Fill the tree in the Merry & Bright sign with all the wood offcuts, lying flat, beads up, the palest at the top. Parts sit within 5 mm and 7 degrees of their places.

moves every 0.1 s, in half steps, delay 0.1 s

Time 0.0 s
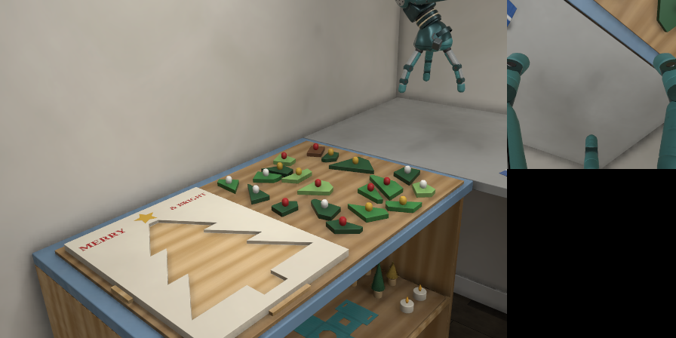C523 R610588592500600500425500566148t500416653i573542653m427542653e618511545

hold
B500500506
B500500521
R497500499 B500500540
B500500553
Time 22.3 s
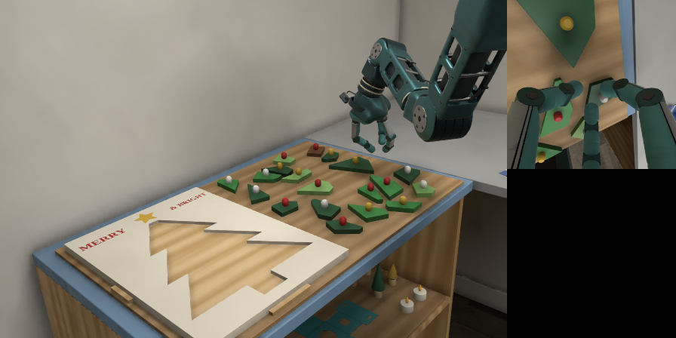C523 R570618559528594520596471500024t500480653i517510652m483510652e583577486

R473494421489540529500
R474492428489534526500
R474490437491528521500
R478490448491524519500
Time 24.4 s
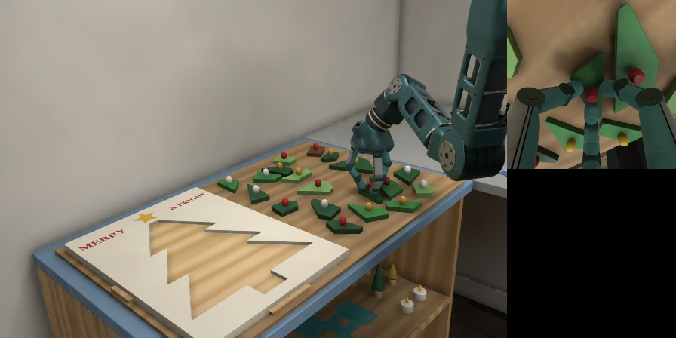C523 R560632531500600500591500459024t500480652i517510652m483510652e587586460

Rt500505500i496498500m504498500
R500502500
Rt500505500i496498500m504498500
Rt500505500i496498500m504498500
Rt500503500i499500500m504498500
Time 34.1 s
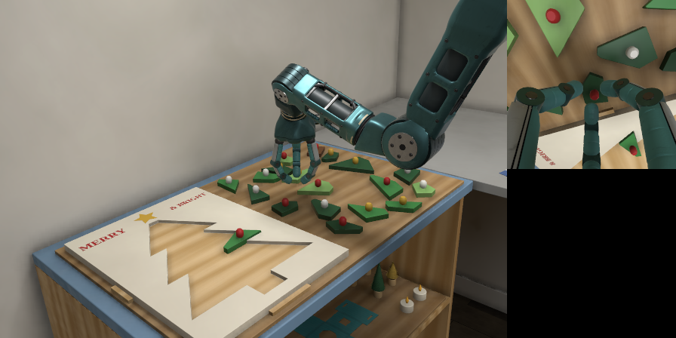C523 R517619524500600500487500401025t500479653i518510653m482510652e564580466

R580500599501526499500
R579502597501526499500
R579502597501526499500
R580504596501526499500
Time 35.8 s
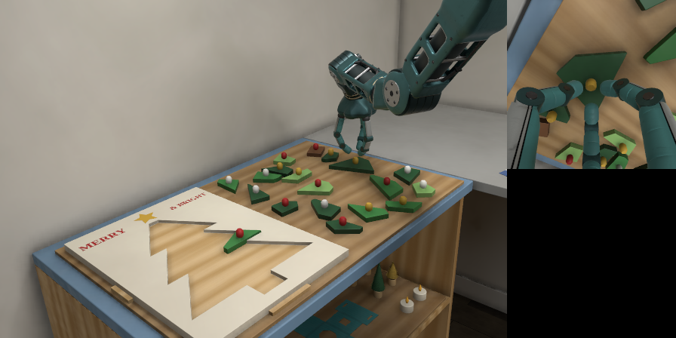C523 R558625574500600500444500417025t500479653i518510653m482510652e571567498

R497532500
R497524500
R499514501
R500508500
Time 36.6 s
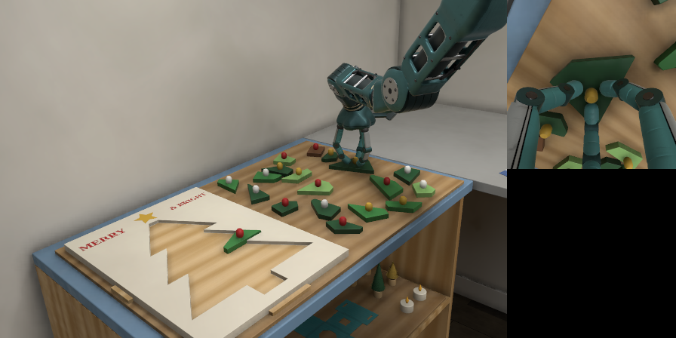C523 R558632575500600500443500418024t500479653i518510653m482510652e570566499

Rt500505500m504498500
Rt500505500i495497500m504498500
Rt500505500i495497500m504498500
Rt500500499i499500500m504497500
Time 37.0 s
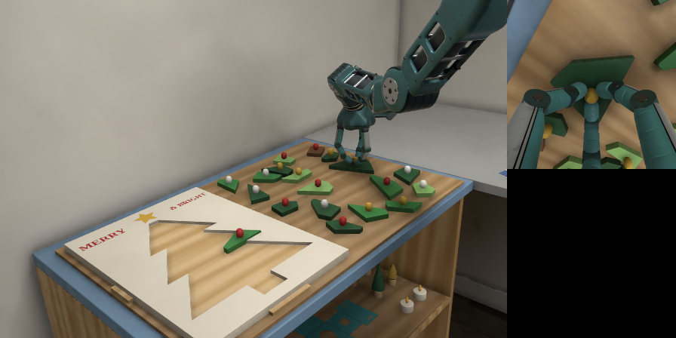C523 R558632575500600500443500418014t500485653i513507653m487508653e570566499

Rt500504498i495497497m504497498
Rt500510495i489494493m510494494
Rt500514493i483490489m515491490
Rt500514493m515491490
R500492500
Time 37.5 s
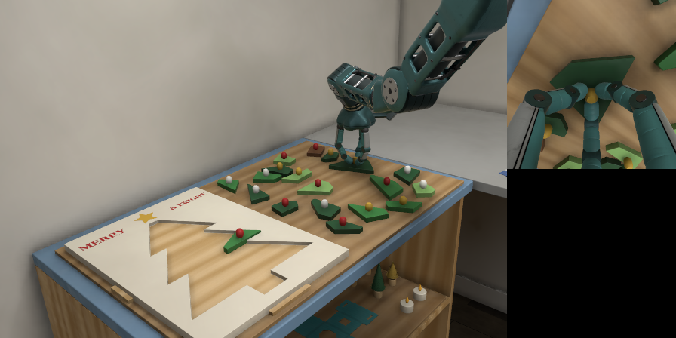C523 R558633575500600500443500418011t500486652i512507652m488507652e570566499

R500478500
R494460494500498500500
R485444478500494500500
R468440453500486500500
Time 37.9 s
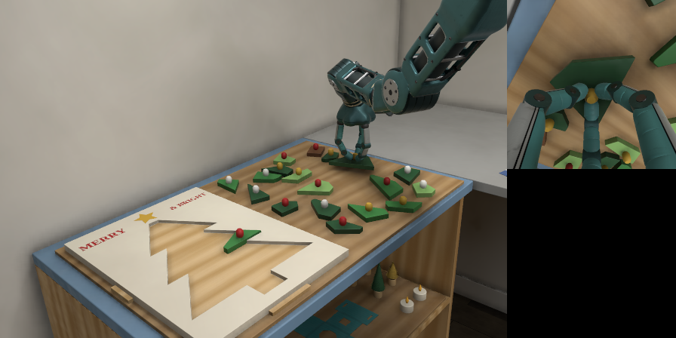C523 R558628574500600500443500418010t500486652i512507652m489507652e571567498

R447450422500478500500
R433464400500474500500
R428476390499470499500
R427482389499470499500
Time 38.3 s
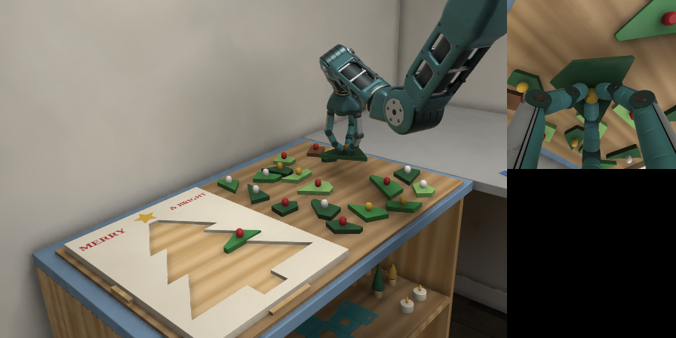C523 R548618560500600501455501411010t500486652i512507652m489507652e569574486

R428486390497470500500
R428488390497470500500
R427490389499470501500
R425492387499472501500
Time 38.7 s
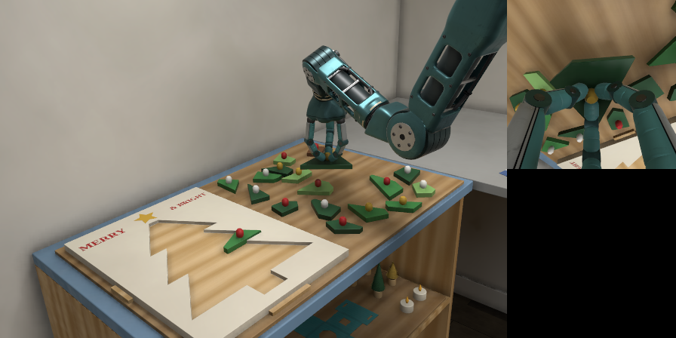C523 R533614537501600501475501403010t500486652i512507652m489507652e568580472

R427496389497472500500
R427496389499472499500
R428498387500472500500
R428500387499470501500
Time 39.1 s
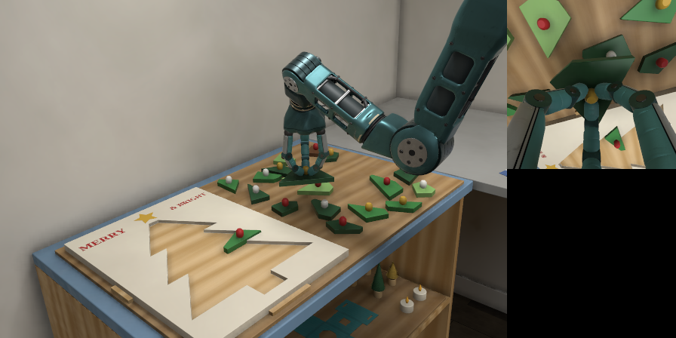C523 R518613514501600501496501400010t500486652i512507652m489507652e567582462

R429502388497470500500
R429502388497472500500
R428502387499474501500
R428504387499472501500
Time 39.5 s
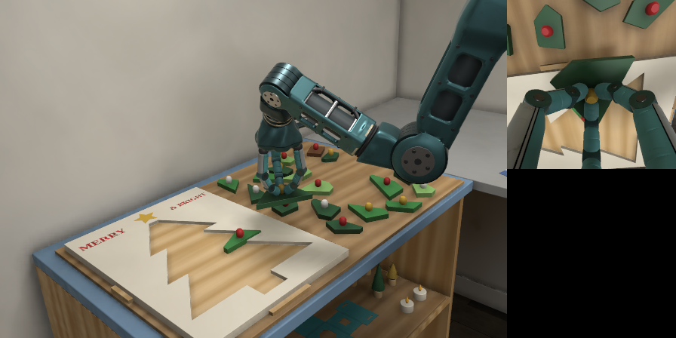C523 R503613490501600501517501401010t500486652i512507652m489507652e563582454

R431506387499472501500
R432508386499472501500
R434510387499474501500i484490490
R434512387499474499500i485490490
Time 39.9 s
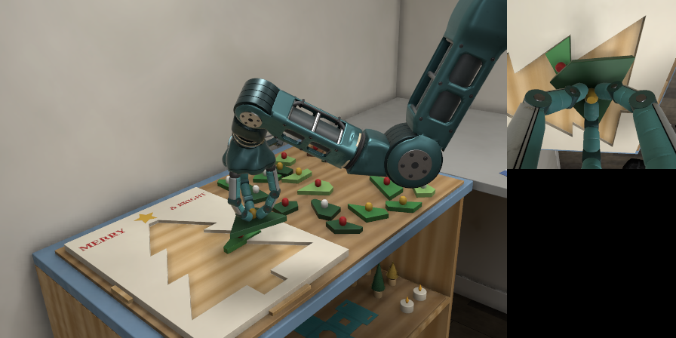C523 R489614467500600501536501407010t500486652i512507652m489507652e557580447

R435516388499474499500i485489490
R441522397499476501500i485489491
R450528413499478501500i485489491
R468530441499486501500i485489491
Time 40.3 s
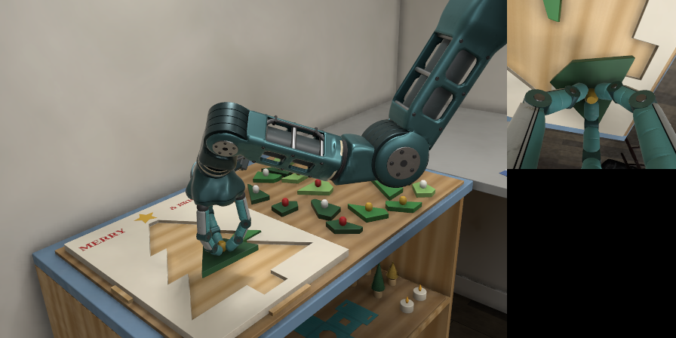C523 R475618443501600501552500415010t500486652i512507652m489507652e548575439

R485530472499494501500i485489490
R497524494499498501500i485489490
R500512503i485489490
Ri485489490
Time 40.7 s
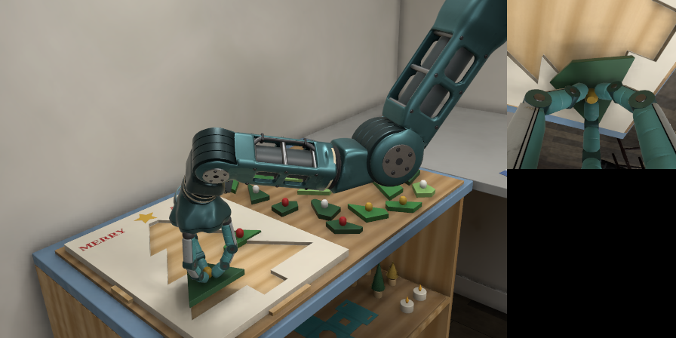C523 R471624435501600501558500419010t500486652i512507652m489507652e545573435

R500500500i485489490
Ri485489490
R501502501i485489490
R503506503i485489490m515491490
R503510503499500499500i485489490
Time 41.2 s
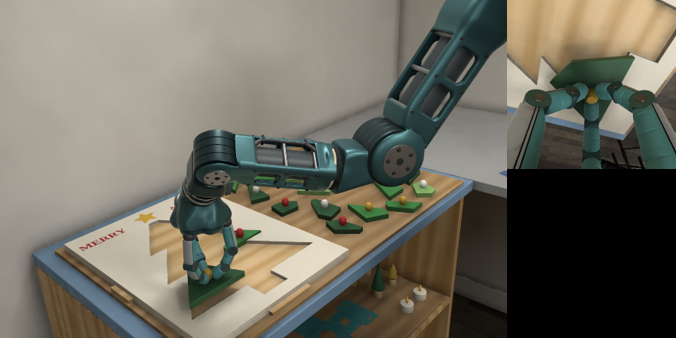C523 R471624435500600500558500419010t500486652i512507652m489507652e545574436

R503510503i485489490
R501510501i485489491
R500512500i485489491
R500512500i485489491
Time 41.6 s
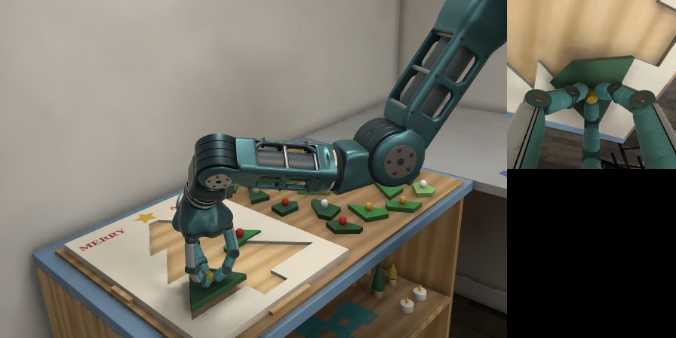C523 R472627436501600500558499419010t500486652i512507652m489507652e545574436

R499510499i485489490
R500510497i485489490
R498510496i485489490
R498510496i485489490
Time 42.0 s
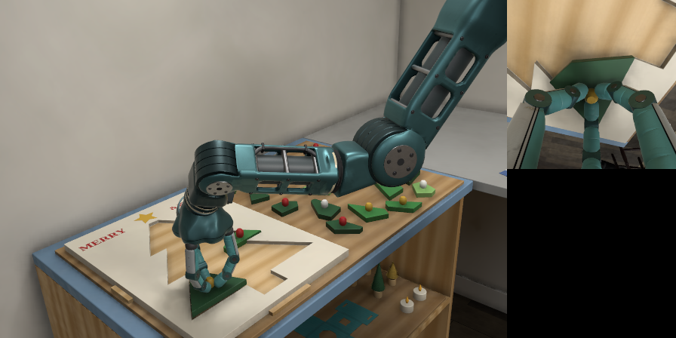C523 R471629436501600500558499419010t500486652i512507652m489507652e545574436

R498508496i485489490
Ri485489490
Ri485489490
Ri485488490
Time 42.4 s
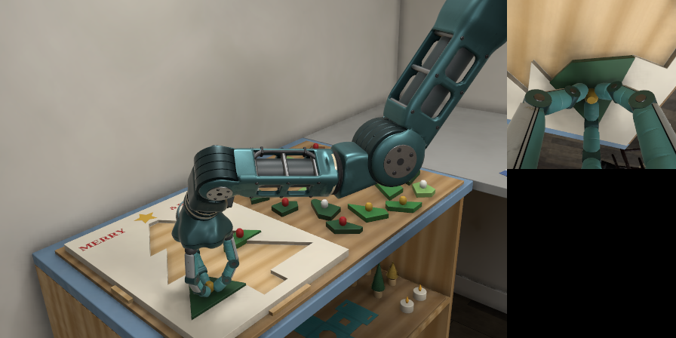C523 R471631435501600500558499419010t500486652i512507652m489507652e545574436

R500502500i485488490
Rt500508497i491493495m509494495
Rt500501499i498499499m502499499
Rt500499500i501500500m499500500
Rt500498500i501501500m499501500
Rt500498500i502501500m499501500
Rt500497500i502501500m498501500
Rt500495500i505503500m495503500
Rt500494500i506503500m494503500
Rt500494500i506503500m494503500
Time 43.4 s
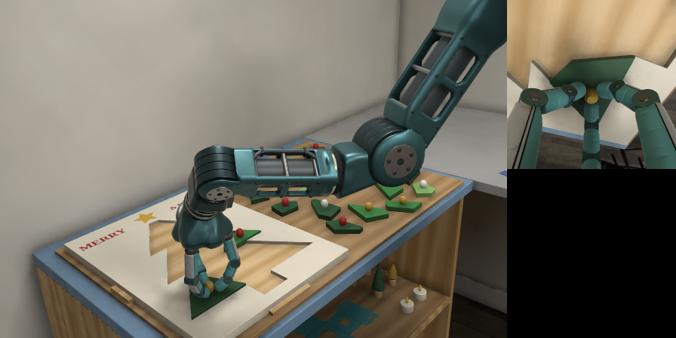C523 R471631435501600500558499419017t500483652i514508652m486508652e545574436

Rt500495501
R500496500t500497501
R500484500t500502500i497498499m503498499
R507468507500504500500t500508497i490494496m510494496
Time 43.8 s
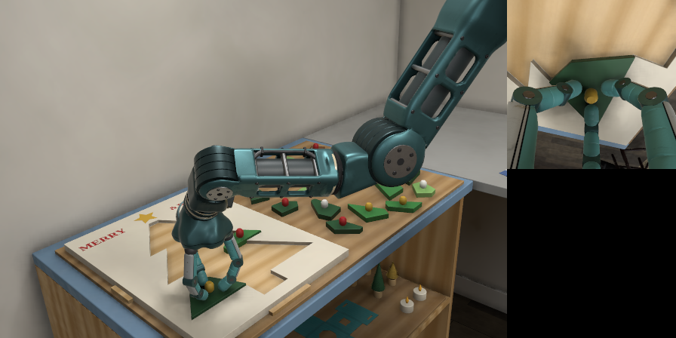C523 R471631435501600500558499419028t500478652i519511652m481511652e545574436

R523458525500512500500t500513495i484491493m516491493
R546458547500522500500t500498501i502501502m497502502
R571468570500532500500t500495503i507504504m493504504
R588478584500540500500
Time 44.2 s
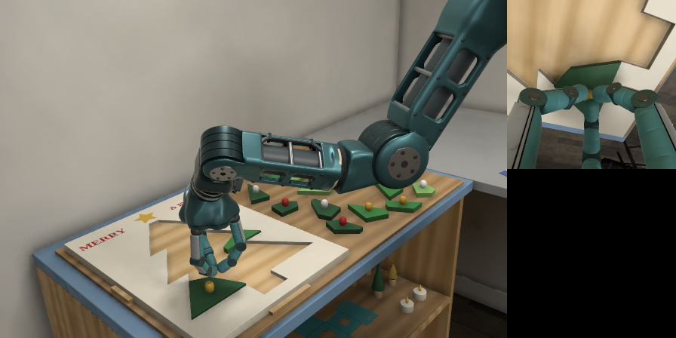C523 R476623440501600500551499414007t500486649i509505648m491505648e548576438

R595488588500544500500t500498501
R598492588501544499500
R601496588501544499500
R601498588501546499500
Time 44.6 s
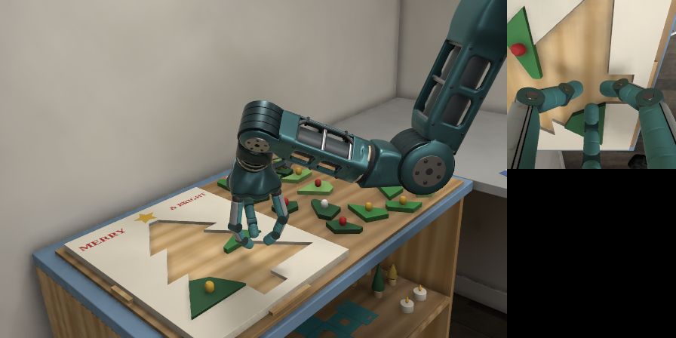C523 R492620455500600499527499404024t500480653i517510653m482510652e562582444

R602500587501546499500
R602504584501546499500
R602508581501546499500
R597512576501544499500
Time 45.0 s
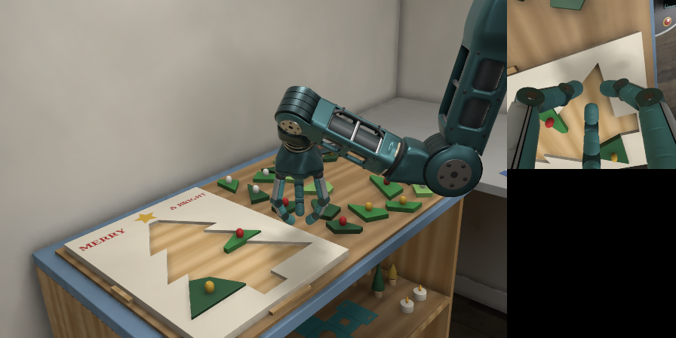C523 R516619475500600499491499400024t500479653i518510653m482510652e575586448

R585516564501538499500
R566518549501530499500
R542520532501520499500
R523518516501510499500
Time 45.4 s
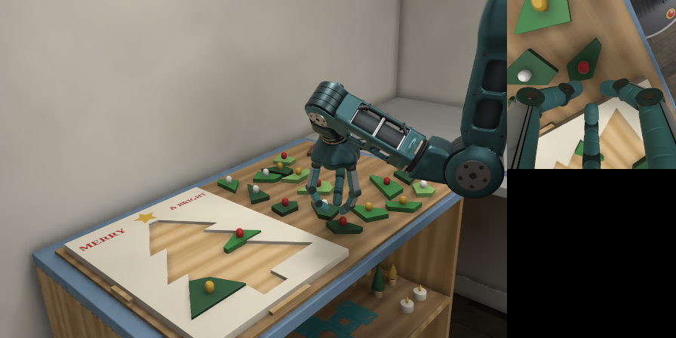C523 R534622488499600499464499407024t500479653i518510653m482510652e585587448

hold
hold
R500500500
hold
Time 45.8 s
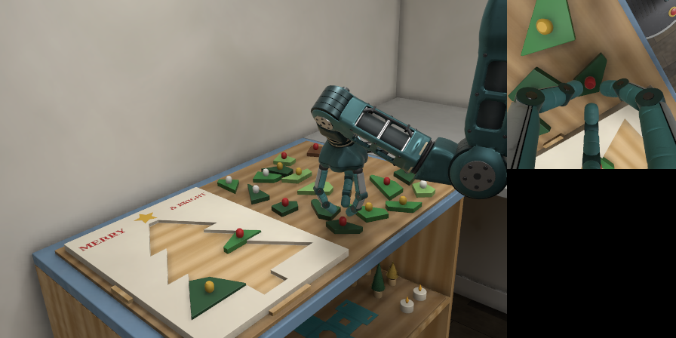C523 R537624491500600500460500408024t500479653i518510653m482510652e587587448

R500504500
R499516501
R500528503
R501532501
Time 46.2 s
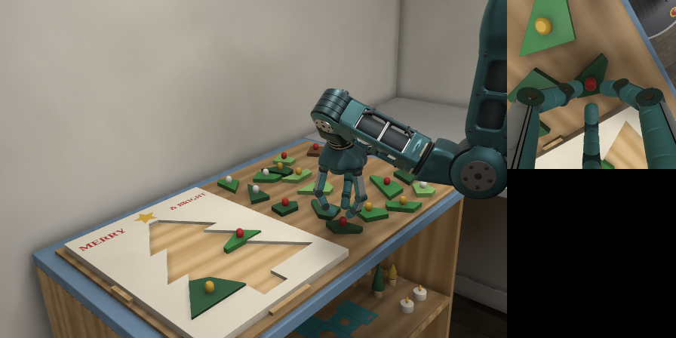C523 R537627491500600500460500408024t500479653i518510653m482510652e587587447

R501528501
R500522500
R500514500
hold
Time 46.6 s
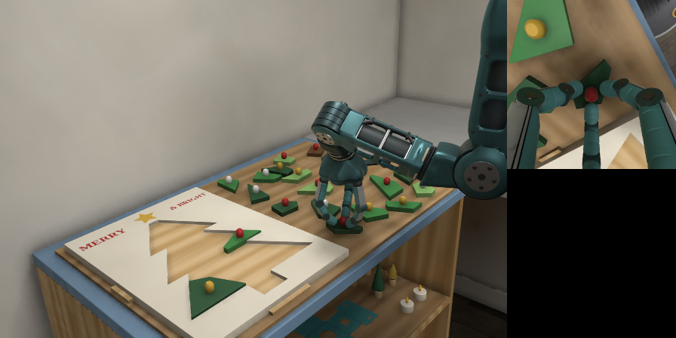C523 R537632491500600500460500408024t500479653i518510653m482510652e588587447

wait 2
Rt500505500i496498500m504498500
Ri495497500
Rt500505500m505497500
Rt500505500i495497500m505497500
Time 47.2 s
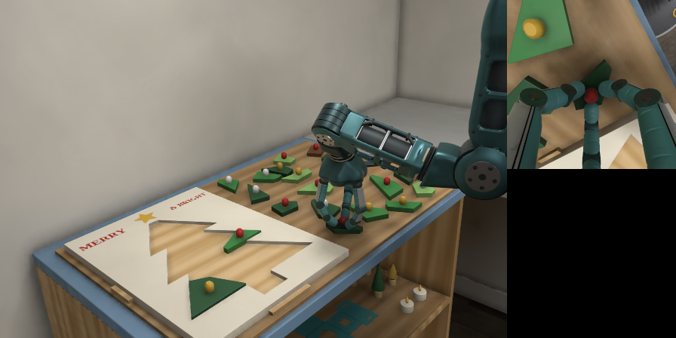C523 R537632491500600500460500408018t500483653i515509653m485509653e588587447

Rt500505500i495497500m505497500
Rt500502499i497498499m503499499
Rt500506496i491495494m509495494
Rt500511493i485492490m515492490
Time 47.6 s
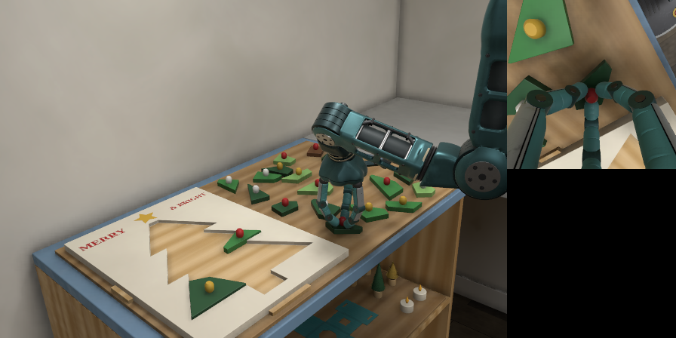C523 R537632491500600500460500408013t500485653i513507654m487508654e588587447

R500496500t500513493i484491489m517490489
R500480500m516491490
R494462497500496500500i485491491
R480440495500490500500
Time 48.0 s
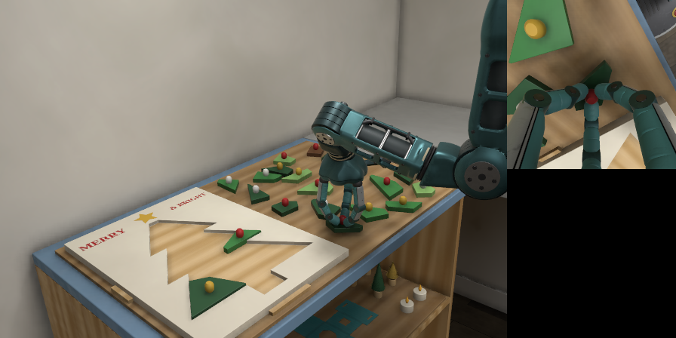C523 R537631491500600500460500408010t500487652i511507652m488507652e588587447

R457432487500476500500
R420438474500454500500
R393454461500438500500
R379468453500432500500
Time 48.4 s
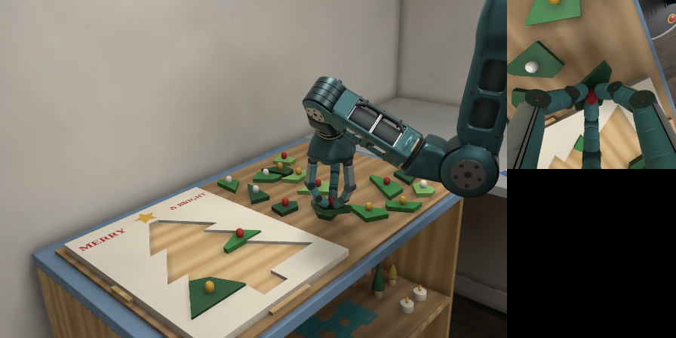C523 R531620489500600500472500404010t500487652i511507652m488507652e581586449

R377478446500430500500
R380486441500430500500
R382494435499430501500
R384502431499430501500
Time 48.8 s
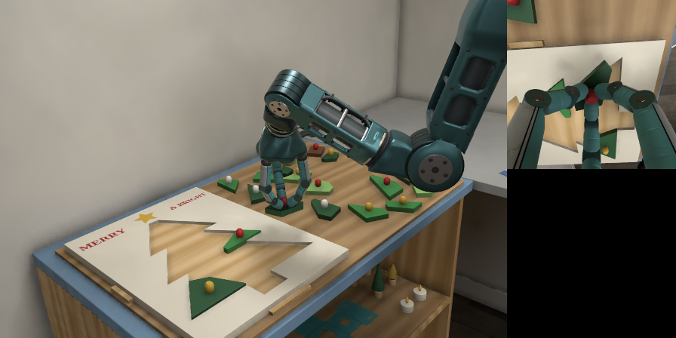C523 R503613477501600501527500404010t500487652i511507652m488507652e566583450

R387508428499432501500
R389516425499432501500
R399526426499436501500
R418536435499446501500
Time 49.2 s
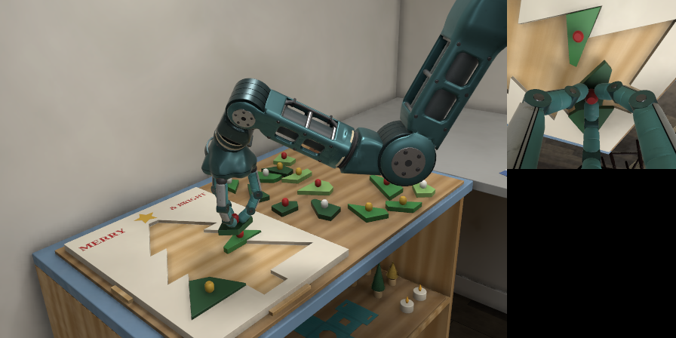C523 R479614463501600501570500428010t500487652i511507652m488507652e553579447

R444542452497462503500
R473540477497480503500
R493532493
R501518501
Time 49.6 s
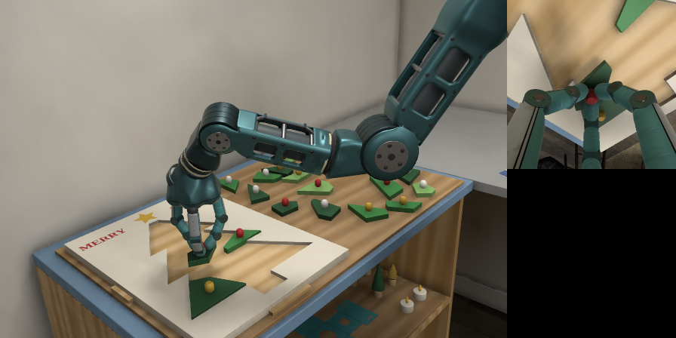C523 R466622452501600501587499451010t500487652i511507652m488507652e546575445

R501508501
hold
hold
hold
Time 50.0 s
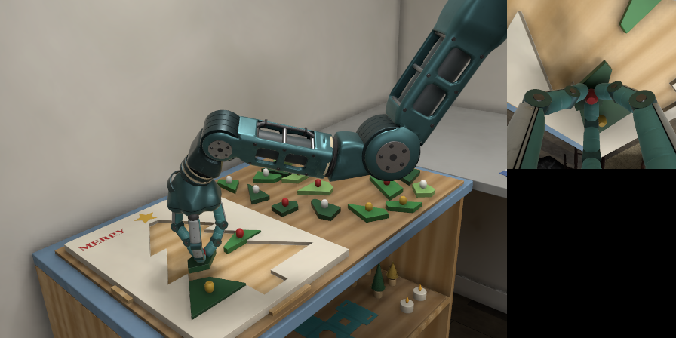C523 R467624452500600500587500451010t500487652i511507652m488507652e547575445

R501504501
R502510504499500501500
R502512504
R501512501
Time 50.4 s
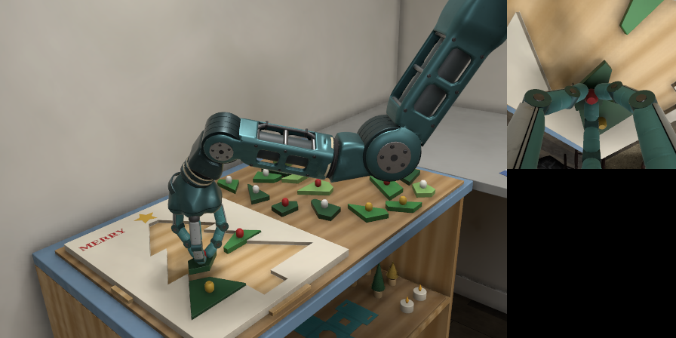C523 R467625452500600500587500451010t500487652i511507652m488507652e547576445

R501512499
R500512500
R500512500
R500512500
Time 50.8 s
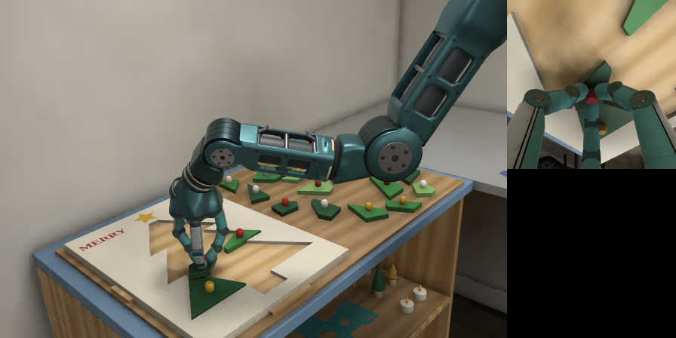C523 R467628453500600499587500451010t500487652i511507652m488507652e548576445

R499512499
R497510497
R497508497
R500506497
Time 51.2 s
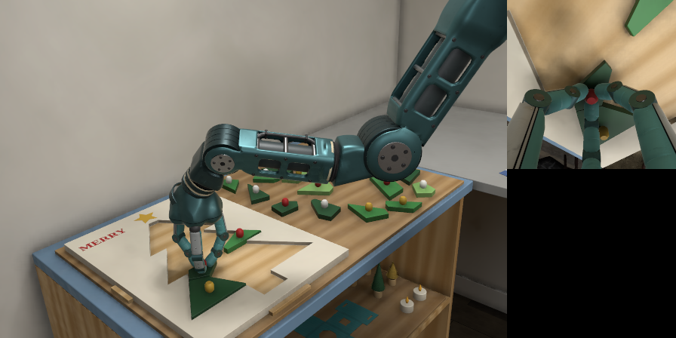C523 R466630452500600499587500451010t500487652i511507652m488507652e548576445

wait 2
R500502500t500511495i487492492m514491492
Rt500505498i494496497m506496497
Rt500499500i500500501m499500500
Rt500499500i501500500
Rt500498500i501501500m499501500
R500504500t500498500i502501500m498501500
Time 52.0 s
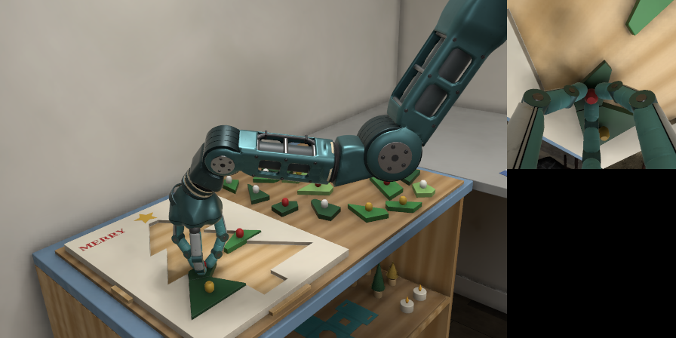C523 R466631452500600499587500451014t500485652i513507652m487508652e548576445

Rt500496500i504502500m497502500
Rt500495500i505503500m495503500
Rt500494500i506504500m495503500
Rt500497500i506503501m495503501
Ri505503501
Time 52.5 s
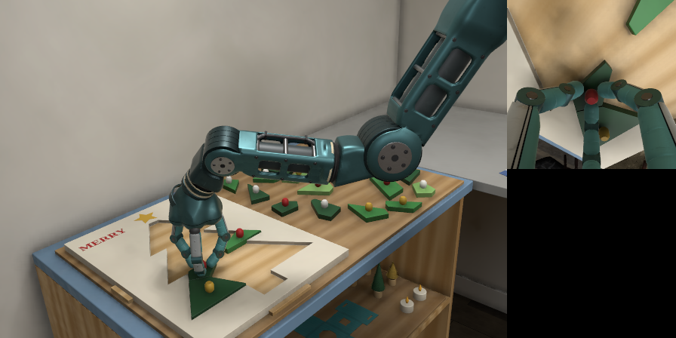C523 R466631452500600499587500451022t500479652i516509651m484509651e548576445

R500490500t500501500m496502501
R501476501i504502502
R512462517500510500500i500500501m500500501
R526456539500524500500i498499500m502499500
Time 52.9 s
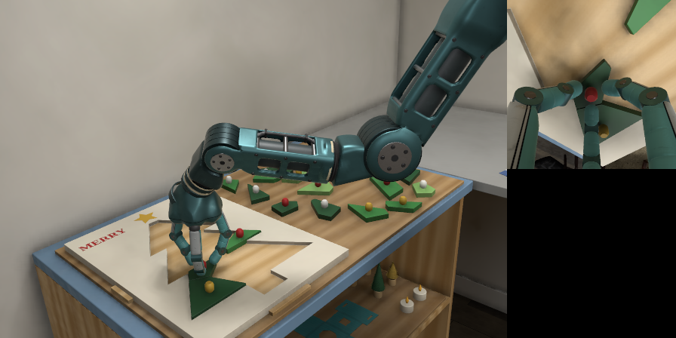C523 R466629452500600499587500451029t500479652i520512652m480512652e548576445

R548462568500540500500
R567472592500554500500
R582484603501564499500
R587490603501568499500
